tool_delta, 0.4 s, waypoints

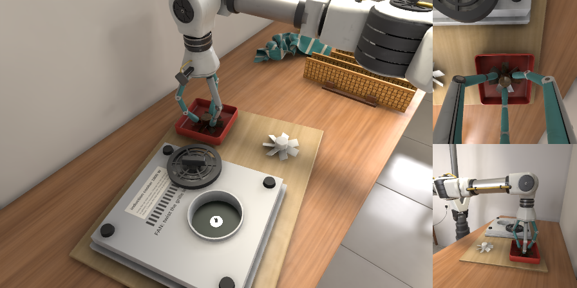R -57 514 595, 0 100 0, -56 0 83, 40, tips 0 -26 199, 23 13 199, -23 13 199. Camera 553, -4 72 69, 100 6 0

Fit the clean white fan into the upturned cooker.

R492486461490502500501t500499500i500500500m499501500
